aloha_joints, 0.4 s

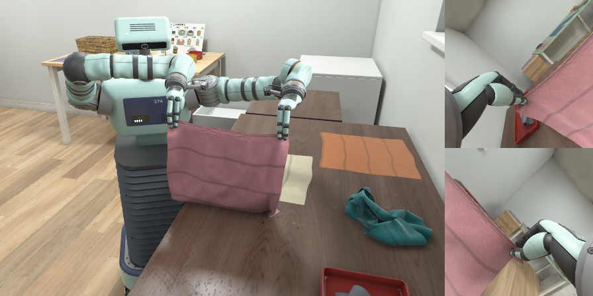R joints 137 27 -82 89 106 -129 148, 568 68 1074, 42 -13 -90, 86 -25 44, 0, tips 11 32 105, 15 41 105, 3 40 105. L joints 91 81 -46 79 115 -59 10, 697 324 1074, 39 -20 -90, -81 40 -43, 0, tips 14 -39 105, 16 -46 106, 4 -37 105. Torso joints 121. Base. Camera 1487 11 1437, -88 18 -43, 20 98 0
[1.596, 1.416, -0.805, 1.379, 2.011, -1.026, 0.172, 0.00, 0.014, -0.039, 0.105, 0.016, -0.046, 0.106, 0.004, -0.037, 0.105, 2.398, 0.472, -1.427, 1.560, 1.850, -2.258, 2.582, 0.00, 0.011, 0.032, 0.105, 0.015, 0.041, 0.105, 0.003, 0.040, 0.105, 0.121, 0.000, 0.000, 0.000]

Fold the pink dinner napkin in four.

[1.594, 1.406, -0.807, 1.371, 2.000, -1.018, 0.167, 0.00, 0.015, -0.055, 0.098, 0.016, -0.032, 0.101, 0.004, -0.033, 0.103, 2.389, 0.475, -1.428, 1.563, 1.837, -2.251, 2.576, 0.00, 0.014, 0.049, 0.099, 0.016, 0.030, 0.101, 0.004, 0.036, 0.102, 0.121, 0.000, 0.000, 0.000]
